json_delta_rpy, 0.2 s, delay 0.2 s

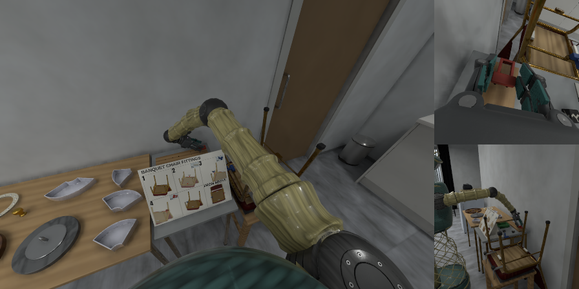R 921 -278 812, -7 -79 -61, -100 9 -1, 49. Camera 126 -38 1520, 68 -34 -65, -44 -90 0

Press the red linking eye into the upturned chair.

{"arm": {"position": {"x": -0.5, "y": -1.6, "z": 5.8}, "grip": 0.35}}
